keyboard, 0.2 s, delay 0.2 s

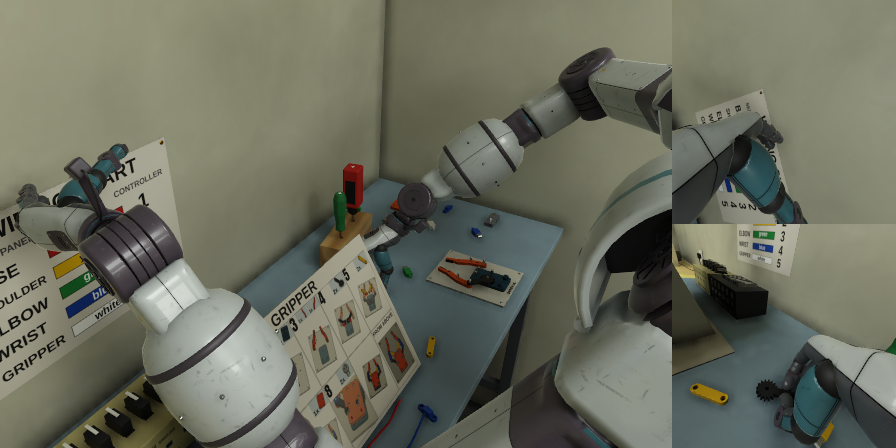R 60 866 1096, -4 94 -33, -100 -3 4, 0, tips 24 42 133, 27 69 136, 9 54 84. L -366 372 734, -14 -9 99, 90 -43 9, 119, tips 21 14 152, 30 -130 154, 6 -130 154. Base. Camera 868, 0 52 85, 100 0 0

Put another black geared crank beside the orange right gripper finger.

R> d10 r18 w3
